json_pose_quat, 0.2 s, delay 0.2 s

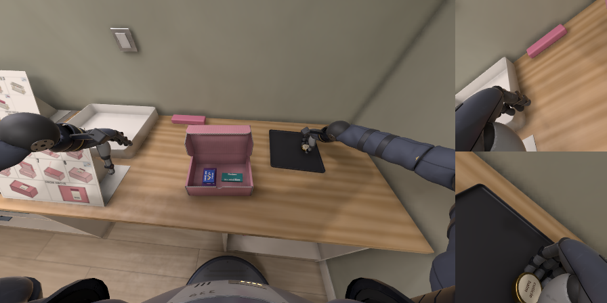R 641 -389 826, 0 0 -100, 99 -11 0, 38, tips 15 19 124, 21 72 125, 4 73 125, -13 67 122, -28 90 109. L 448 352 990, 0 0 -100, -100 0 0, 96, tips 15 12 123, 21 -106 124, 4 -106 125, -13 -107 121, -28 -105 102. Base. Head 0 49. Camera 129 0 1374, 66 0 -75, 0 -100 0
{"right": {"position": [0.641, -0.389, 0.826], "rotation": [0.000, -0.745, -0.667, 0.000], "gripper": 0.038, "thumb": [0.015, 0.019, 0.124], "index": [0.021, 0.072, 0.125], "middle": [0.004, 0.073, 0.125], "ring": [-0.013, 0.067, 0.122], "little": [-0.028, 0.090, 0.109]}, "left": {"position": [0.448, 0.352, 0.990], "rotation": [0.002, -0.707, 0.707, 0.001], "gripper": 0.096, "thumb": [0.015, 0.012, 0.123], "index": [0.021, -0.106, 0.124], "middle": [0.004, -0.106, 0.125], "ring": [-0.013, -0.107, 0.121], "little": [-0.028, -0.105, 0.102]}, "base": [0.000, 0.000, 0.000], "head": [-0.001, 0.849]}

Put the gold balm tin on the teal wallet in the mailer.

{"right": {"position": [0.637, -0.381, 0.895], "gripper": 0.024, "thumb": [0.015, 0.030, 0.123], "index": [0.020, 0.065, 0.124], "middle": [0.005, 0.068, 0.124]}, "left": {"position": [0.448, 0.353, 0.990], "index": [0.021, -0.107, 0.124], "middle": [0.004, -0.107, 0.125], "ring": [-0.013, -0.106, 0.121]}}
